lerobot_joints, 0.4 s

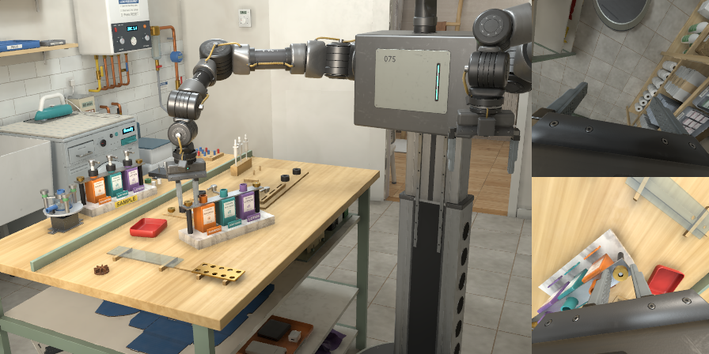R joints 98 55 -125 83 -63 8 -115, 515 -512 131, 0 0 -100, 80 -60 0, 34. L joints 129 43 -120 129 -71 20 -165, 420 291 335, 0 0 -100, -39 92 0, 110. Torso joints 865. Base. Camera 1658 650 709, -76 -58 -30, -60 80 -3
{"right_j1.pos": 98.3, "right_j2.pos": 55.4, "right_j3.pos": -124.8, "right_j4.pos": 82.6, "right_j5.pos": -62.8, "right_j6.pos": 8.1, "right_j7.pos": -115.4, "right_grip.pos": 31, "left_j1.pos": 129.2, "left_j2.pos": 42.8, "left_j3.pos": -119.9, "left_j4.pos": 129.3, "left_j5.pos": -71.1, "left_j6.pos": 20.4, "left_j7.pos": -164.7, "left_grip.pos": 100, "t1.pos": 865.4, "forward.pos": 0.0, "left.pos": 0.0, "turn_left.pos": 0.0}

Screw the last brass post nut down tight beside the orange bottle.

{"right_j1.pos": 99.9, "right_j2.pos": 54.9, "right_j3.pos": -128.1, "right_j4.pos": 83.1, "right_j5.pos": -60.7, "right_j6.pos": 9.0, "right_j7.pos": -149.4, "right_grip.pos": 0, "left_j1.pos": 129.3, "left_j2.pos": 42.8, "left_j3.pos": -119.9, "left_j4.pos": 129.4, "left_j5.pos": -71.1, "left_j6.pos": 20.4, "left_j7.pos": -164.7, "left_grip.pos": 100, "t1.pos": 865.4, "forward.pos": 0.0, "left.pos": 0.0, "turn_left.pos": 0.0}
